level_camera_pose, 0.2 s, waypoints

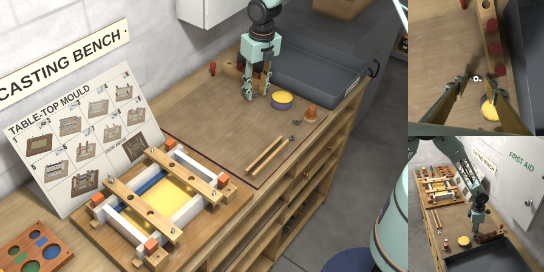R 194 951 1223, 0 100 0, 88 0 47, 52. Camera 996, 0 70 72, 100 0 0
R549738556500600500588500547052

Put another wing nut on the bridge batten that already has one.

R549738556500600500588500547032
